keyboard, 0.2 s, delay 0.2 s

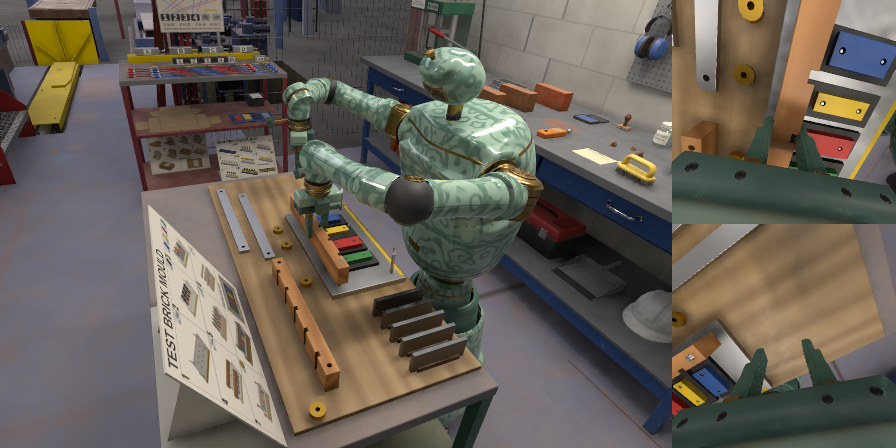R -88 572 1217, 0 100 0, -9 0 100, 46. L -20 621 924, 0 100 1, 92 0 39, 28. Base. Camera 1564, 3 54 84, 100 -5 0

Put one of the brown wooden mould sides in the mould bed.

L> f4 s1 x10
